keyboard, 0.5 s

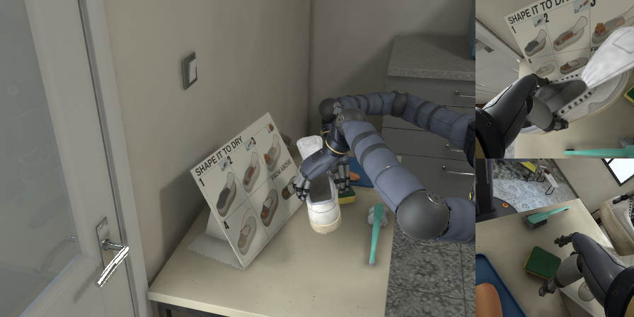R 284 834 1407, -2 100 4, 10 4 -99, 96, tips 15 -12 123, 24 106 124, 7 106 125, -10 41 66, -22 40 59. L 188 716 1168, 21 96 15, 98 -21 -5, 78, tips 16 -2 124, 21 -97 126, 4 -93 126, -12 -93 122, -28 -94 107. Camera 905, -2 47 88, 100 4 0

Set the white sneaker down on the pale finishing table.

R> a1 r22 w47 i3 e17 j2 L> d19 f73 s15 k5 e14 j11 x15
